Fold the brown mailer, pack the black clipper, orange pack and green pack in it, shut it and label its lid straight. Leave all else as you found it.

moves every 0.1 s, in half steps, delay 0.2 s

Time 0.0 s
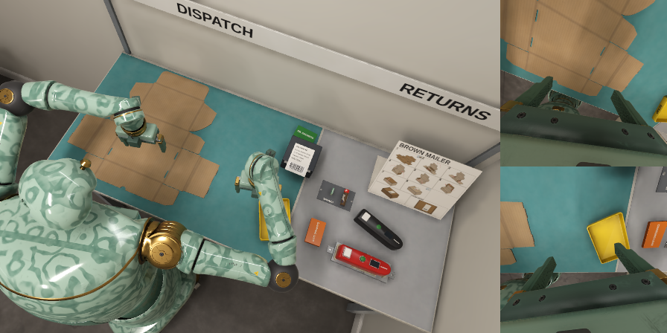C567 R515768340500600501599500484110e530740274 L424758374500600499599500484110e352701380

hold
R501494498 L499494497
R499482497e500490500 L499482497e499478491
R499468497e500476500 L499468497e500458483
R499454497502500501500e501462498 L500454496503500499500e499446478
R499446497e502456501 L499446497e499446478
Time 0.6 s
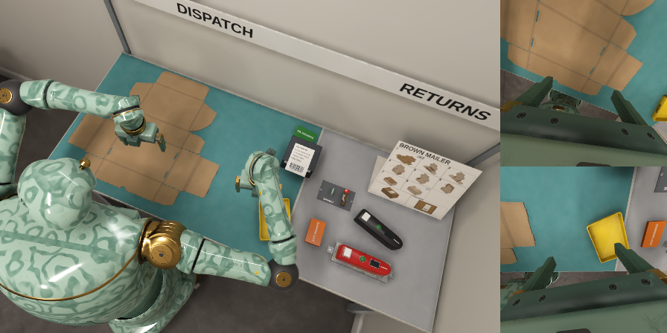C567 R515766340500600501599500484110e530739274 L424756374500600499599500484110e352699379

R498450499e501458503 L498450499e499450480
R500456500e500458500 L500456500e500456483
R500462500e499460497 L500462500e501460485
R499462497e500456496 L499462497e501458485
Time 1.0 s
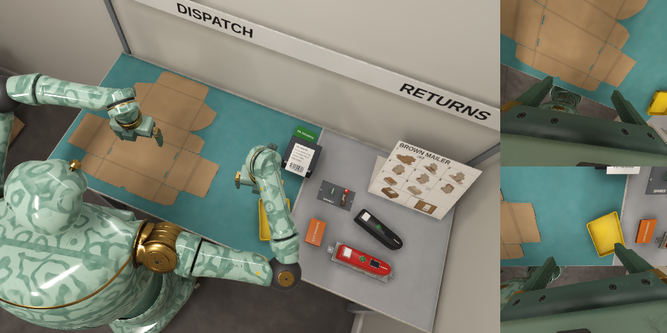C567 R515755340500600501599500484110e530731275 L424745373500600500599500484110e352688375

R498460499e500454496 L498460499e501458485
R498460499e501456498 L498460499e503458486
R500460500e501456498 L500462500e502460488
R500460500e499452497 L500460500500500500500e503458486
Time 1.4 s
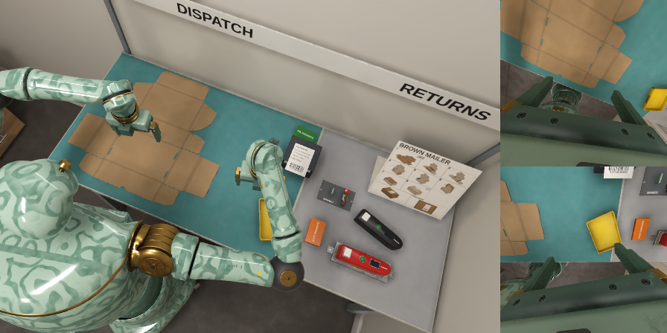C567 R515747340500600501599500484110e530721274 L424737373500600500599500484110e352679372

R500462500e499454497 L500462500e502460488
R500464500e499454497 L499464502e502460490
R500468500e499454497 L499470502e501462492
R500480500498500499500e500470500 L497482501e504476495
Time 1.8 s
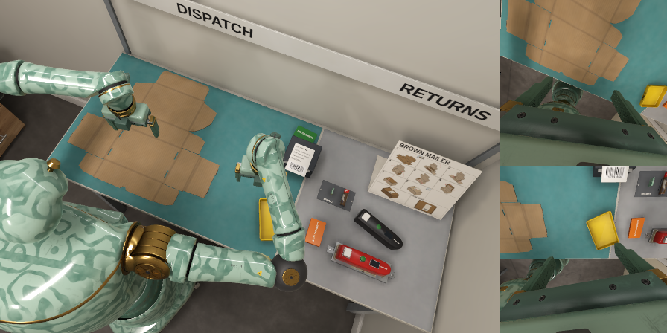C567 R515739340500600501599500484110e530712274 L424729373500600500599500484110e352670369

R500494500
R499500502 L499500502497500501500
hold
L501496498500500500500
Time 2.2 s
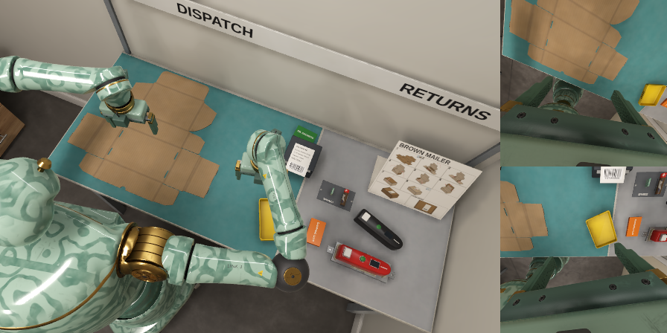C567 R516736340500600500599500484110e530705273 L424726373500600500599500484110e352665368

hold
B498501499
B491505494
B481512487
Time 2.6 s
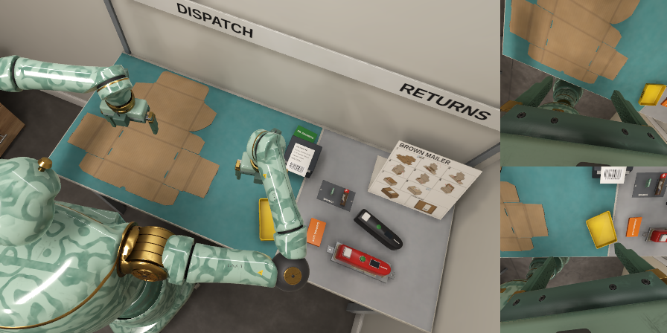C567 R515736340500600500599500484110e530705274 L424726373500600499599500484110e353665368

B471519481
B463525475
B457529471
B452531468
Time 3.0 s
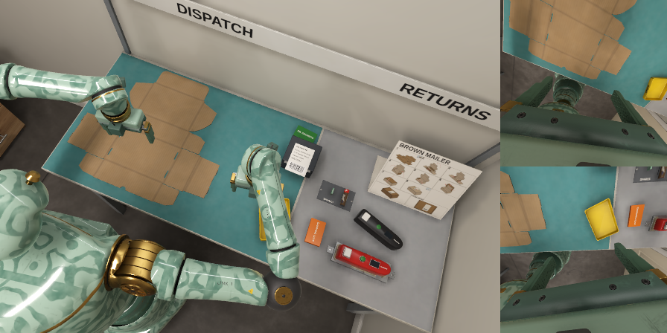C567 R511736327500600500598500480110e525705263 L421726364500600499598500480110e350665362

B450532466
B451533466
B454531469
B460527473
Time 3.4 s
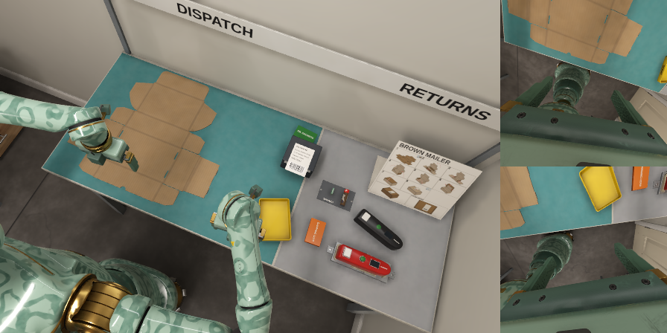C567 R499736298500600500596500471110e507705233 L412726343500600499596500471110e342665349

B467521478
B476515484
B486509491
hold
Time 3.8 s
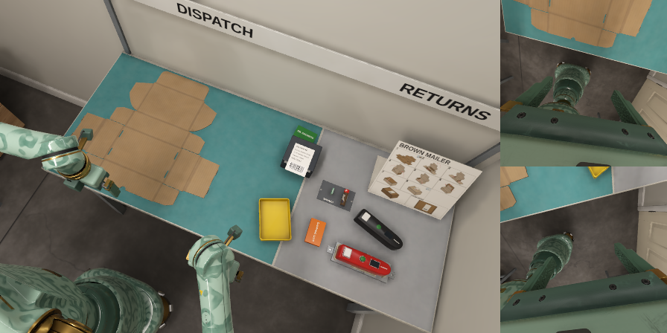C567 R486736275500600501593500464110e488705209 L404725327500600499593500464110e334665338

R502500505500500500500
hold
hold
hold
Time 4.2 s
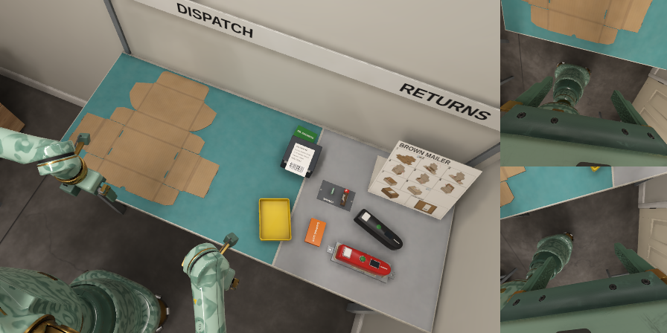C567 R485736273500600501593500463110e484706204 L403726326500600499593500463110e332665335

hold
R500500500
hold
hold
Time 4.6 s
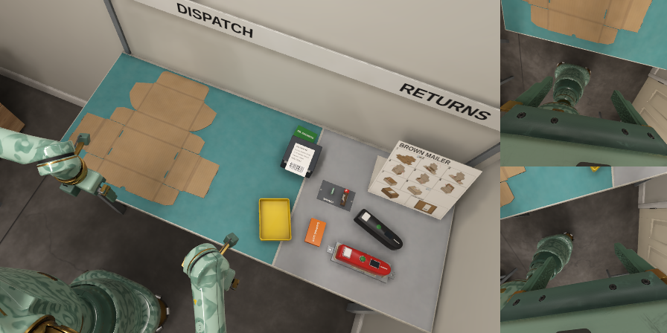C567 R485736273500600501593500463110e484705204 L403726326500600499593500463110e332665335

hold
hold
L503500497496500499500
L507502492491498495500
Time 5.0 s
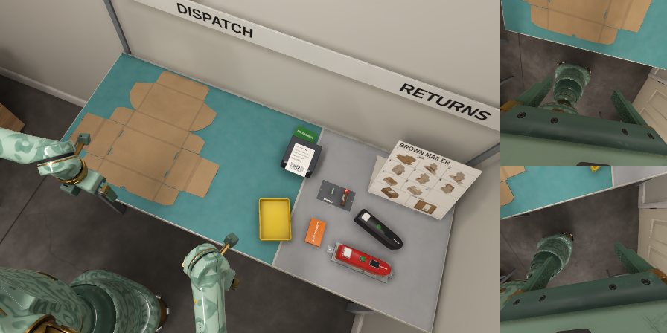C567 R485736273500600501593500463110e484706204 L403726326500600499593500463110e332665335

L511502487486494491500e492510510
L517502483480492486500e490510511
L525502479472490483500e488518515
L531498475465486479500e483528522
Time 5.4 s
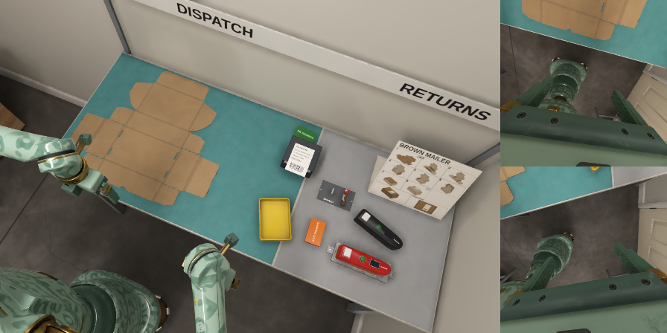C567 R485736273500600501593500463110e484706204 L405726324504600492594493466110e331667337

L538492473458480474500e480532525
L543482475451474471500e478536526
L552472481445468469500e475544527
L558460494440462467500e471548528
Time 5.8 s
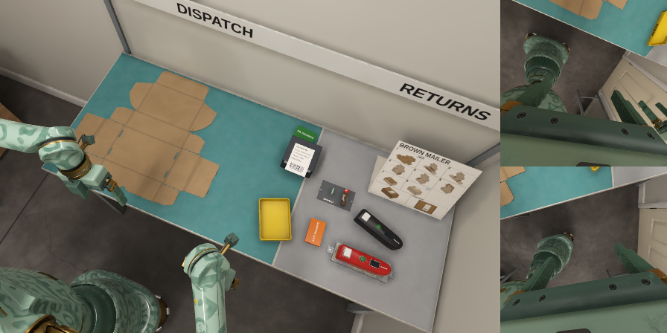C567 R485736273500600501593500463110e484706204 L412725319523592468594471482110e328672340

L560448511434454465500e468552529
L560438535428446465500e462560528
L554434567423438467500e456564526
L547436603417430469500e455568524
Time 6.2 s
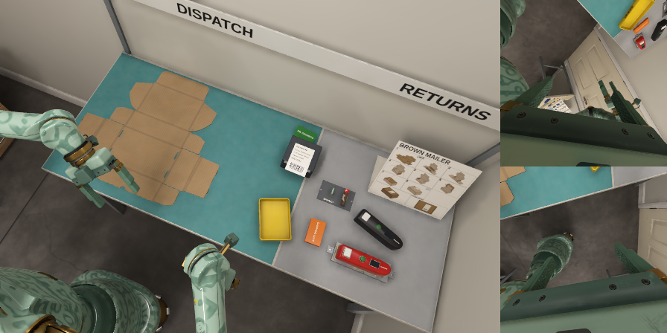C567 R485736273500600501593500463110e484706204 L424716319555562444583451527110e323681346

L535446641412422472500e450572520
L513468678408418477500e449574515
L486498710404412482500e445574511
L455538731402408487500e442574506
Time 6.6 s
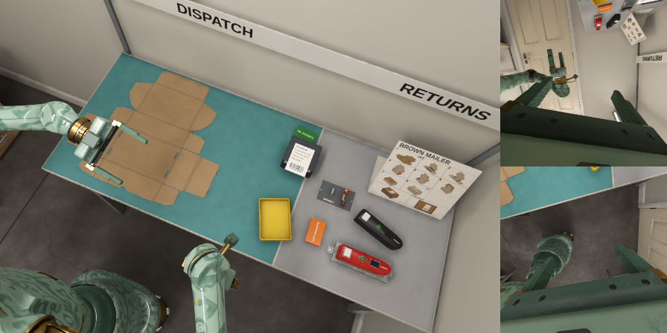C567 R485736273500600501593500463110e484706204 L433704343590516460543474586110e314694351

L421582735400406493500
L389620724400406499500
L362652699401410502500e443562492
L346668663404414505500e448554489
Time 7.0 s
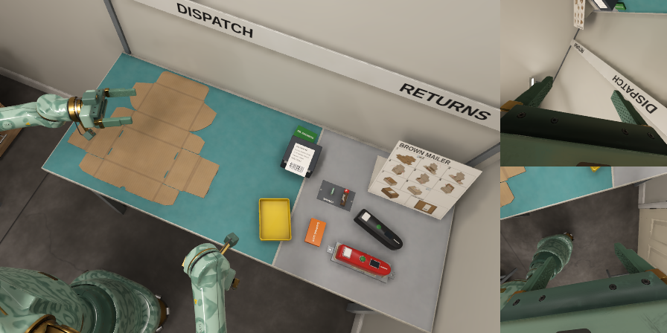C567 R485736273500600501593500463110e484706204 L422715390598502520481540590110e303709352

L340672620408422506500e452546486
L347658578412432506500e457534488
L362636545418440502500e463522491
L380612519423448499500e470512493
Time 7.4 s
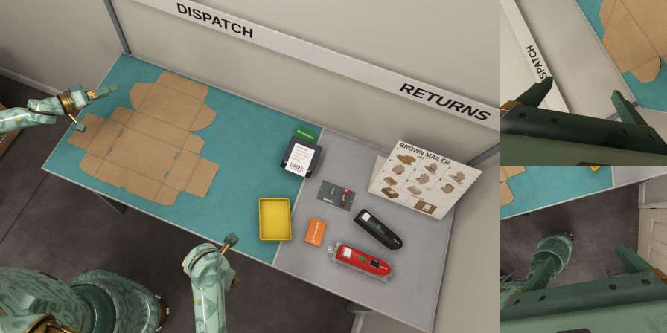C567 R485736273500600501593500463110e484706204 L390749421572534560444580522110e292720350

L403584502431458496500e476502495
L423562489436466493500e482498497
L441544480441470491500e485494499
L456528475445474488500e487492500
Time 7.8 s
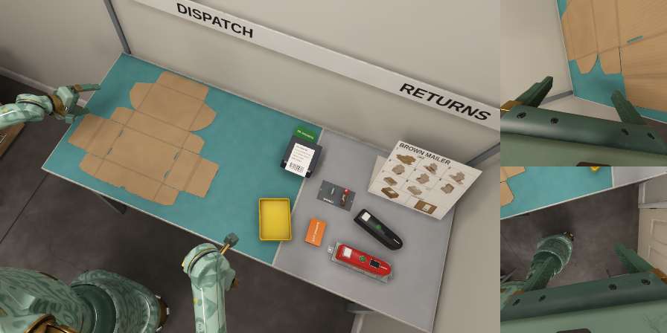C567 R485736273500600501593500463110e484706204 L367771424553565554449576459110e285723348

L467516475450478486500e489492500
L474508473454482485500e490494498
L483500472459486485500e490494498
L486496474465488485500e491494501
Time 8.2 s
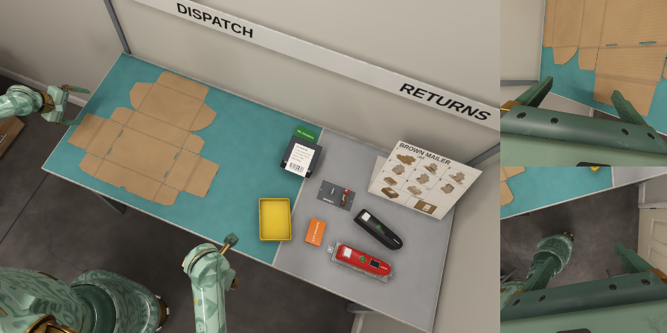C567 R485736273500600501593500463110e484706204 L358777419551578536466557425110e282722348

L489494477469490486500e492494499
L492490480473492488500e494494500
L495488483477494487500e496496500
L497490486483496489500
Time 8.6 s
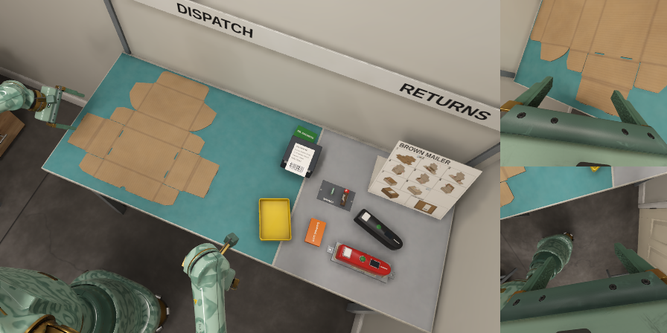C567 R485736273500600501593500463110e484706204 L356776414557579520478539411110e280721348

L497490490488498493500
L498494493491498497500
hold
hold
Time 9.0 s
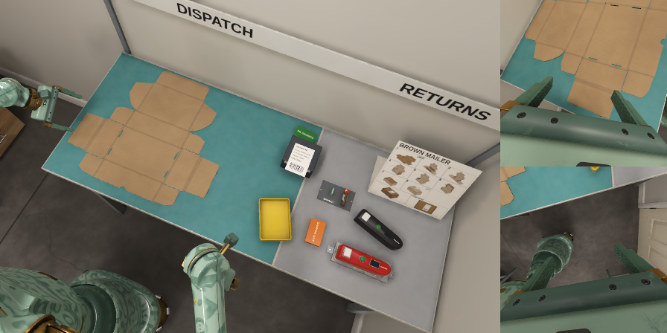C567 R485736273500600501593500463110e484706204 L355774412562577513483529406110e278720348

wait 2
R497502501502498501500
R496506505503492503500
R493510508504484506500
R487514512508478507500
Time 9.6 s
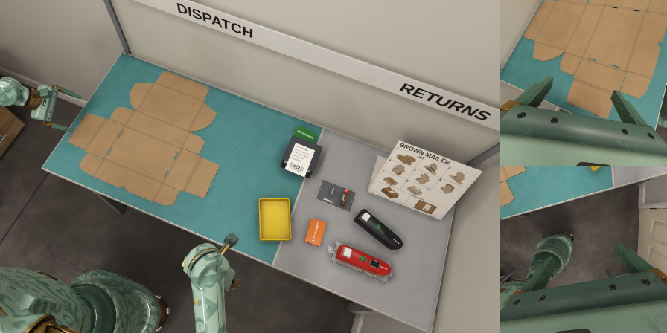C567 R485736273500600501593500463110e484706204 L355774411562577512483528406110e279720348

R482520519511472510500
R475524527515466512500
R469528533518462515500e499526504
R459528540525456518500
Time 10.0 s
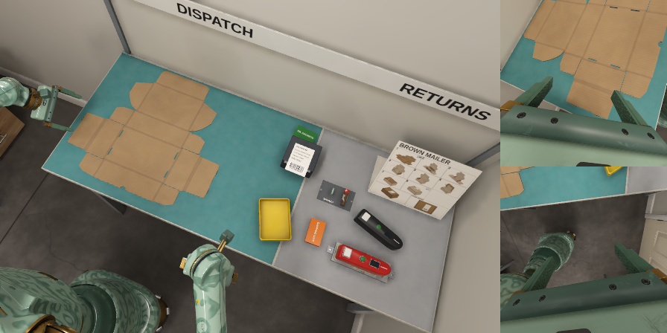C567 R482739276494600506597507478110e484708204 L355774411562577512483528406110e279720348

R448526549531452520500
R436522557538450523500
R424516566544450525500e496538511
R415508573552450528500e495538513
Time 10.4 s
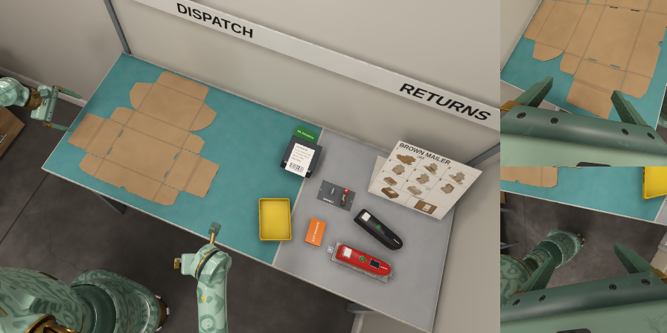C567 R474745284478596518597520511110e484714205 L355774411562577512483528406110e279720348

R406496580559454530500e494542521
R399480584565458533500e493548525
R394464584570464535500e492546527
R396448585572472535500e491546535
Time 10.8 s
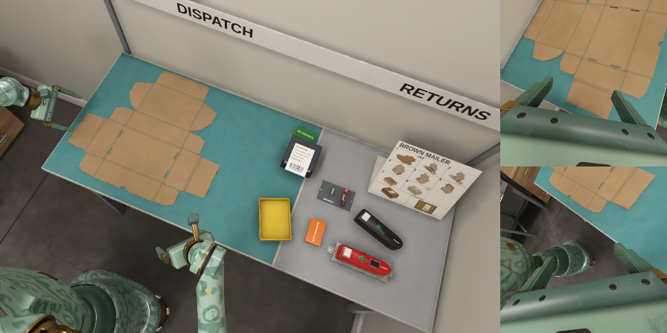C567 R456747299451579537581525553110e483722209 L355774411562577512483528406110e279720348

R400436585572482537500e491544541
R409426586569492538500e492540546
R420424583565502539500e490536550
R431426581557512536500e491532554
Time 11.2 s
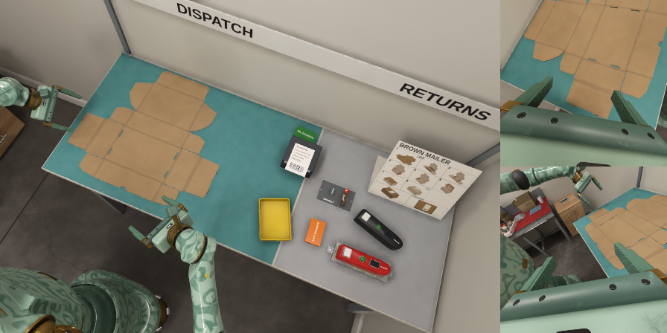C567 R435738317426541554562509578110e482731217 L355774411562577512483528406110e279720348

R443436579548520533500e489528558
R451452580537526527500e490522562
R456474580523532519500e488516566
R459498576510534512500e488510568
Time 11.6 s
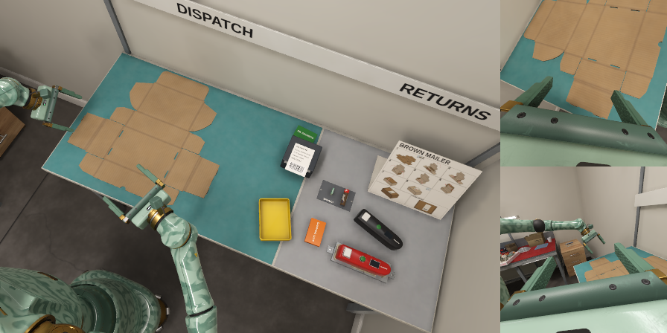C567 R420723335425497566566493575110e480737229 L355774411562577512483528406110e279720348

R457522569499534502500
R455548564489532490500e486496567
R453566553480530478500e486490567
R453586540474526467500e488484568
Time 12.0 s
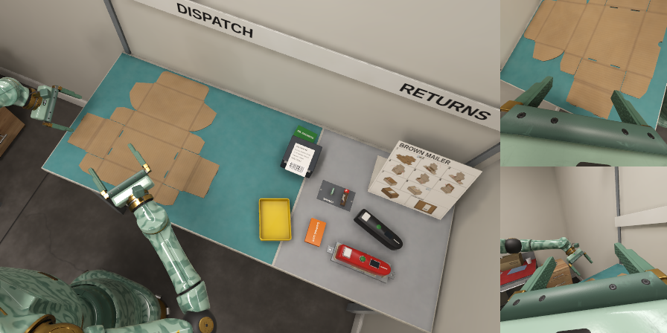C567 R411722351443484580582493557110e477739244 L355774411562577512483528406110e279720348

R455602524471520457500e489478564
R460608509469514450500e488472562
R470608493468508443500e487470557
R482608480467504439500e487470553
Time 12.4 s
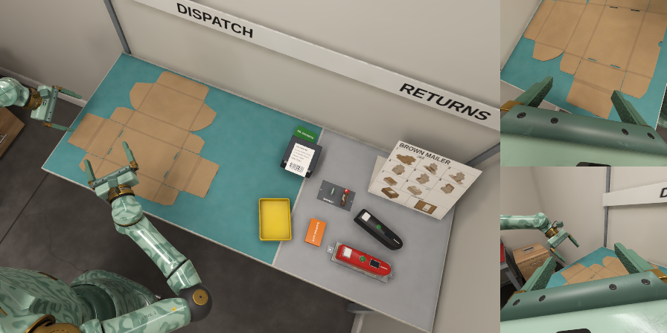C567 R401739360458508590589482543110e474737257 L355774411562577512483528406110e279720348

R493602472468500437500e486468550
R504592465470496438500e487466546
R514580462471494440500e487468542
R520568463474492443500e487472536
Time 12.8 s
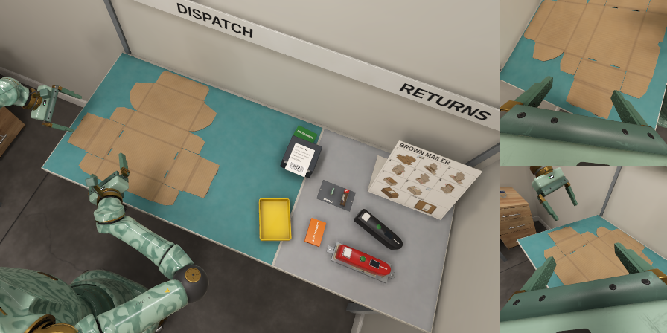C567 R397762357473543586577455546110e471731268 L355774411562577512483528406110e279720348

R526556465477492447500e486474531
R528546465479492452500e490476526
R528534470483492460500e492478523
R524524477487492467500e494482517
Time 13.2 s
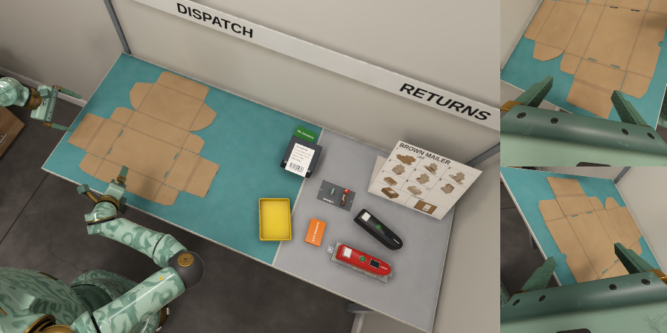C567 R401777349492566575551438560110e468726276 L355774411562577512483528406110e279720348

R519516484490494475500e493486512
R513510488493496485500
R507504492495498492500
hold
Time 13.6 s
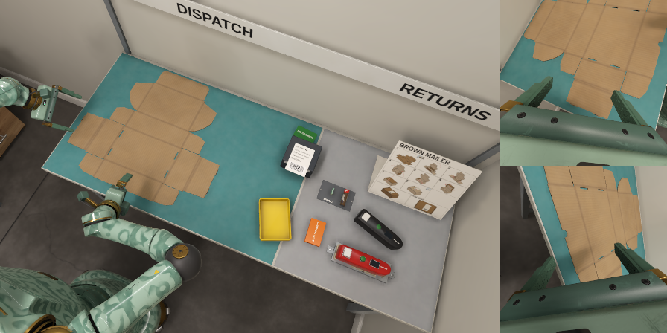C567 R406783344505573568531434569110e467722279 L355774411562577512483528406110e279720348

hold
R502530535502502501460
R505560568502502501460
R507576584500502500460
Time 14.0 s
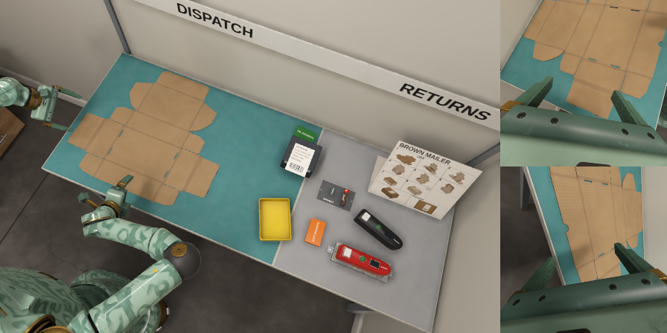C567 R407784344508575566527435571110e466721280 L355774411562577512483528406110e279720348

R507572579500500500460
R504566553502500501460e463528520
R501554522502500501471
R490532486
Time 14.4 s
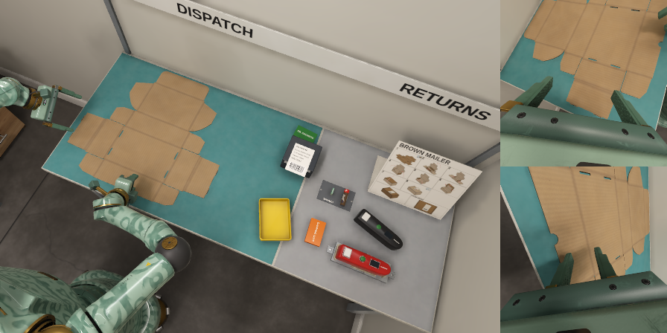C567 R408798359509575566528435570029e458728285 L355774411562577512483528406110e279720348

R485514460
R478512443
R475514435
R473514435
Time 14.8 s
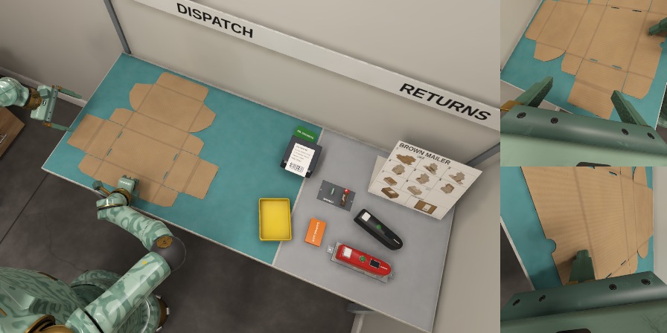C567 R408803360509573568528433568000e456732285 L355774411562577512483528406110e279720348

R475512435495500502510e506516485
R479494437502498501509e511512481
R483484432509498499515e514518473
R486484429520498497500e514532462
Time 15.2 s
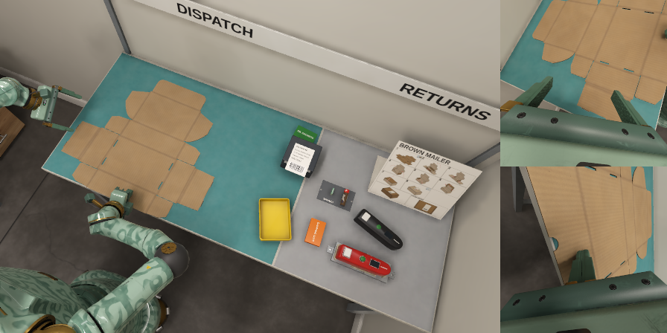C567 R403803349509572569527432568006e458735282 L355774411562577512483528406110e279720348

R487490425528496493522e508544456
R486496422531496490500e502552449
R485500424529496491500e495552451
R490498452518498496500
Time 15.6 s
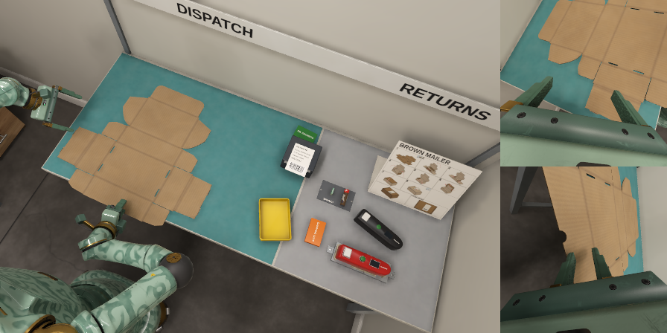C567 R400800335510561578524422558033e460741274 L355774411562577512483528406110e279720348

R497498480
hold
R500500500
R500502500503500499500 L501504498501500498460
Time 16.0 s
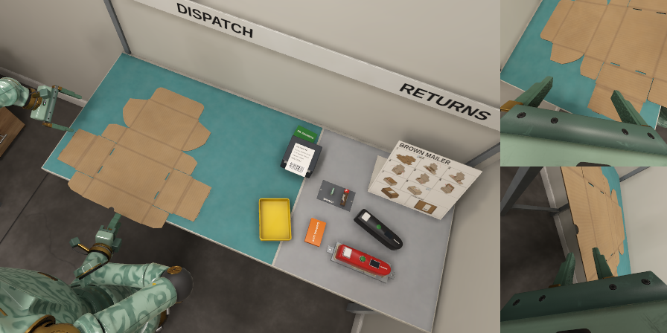C567 R398800324510550586520414547034e460748267 L355773411562577512483528406110e279720348

R500508500515500495500 L505534498501500498460
R497514501528502489500 L512560496498502499460
R497518501533502487500 L510550495498502499460
R497518501535500485497e467534492 L503518499500500500460
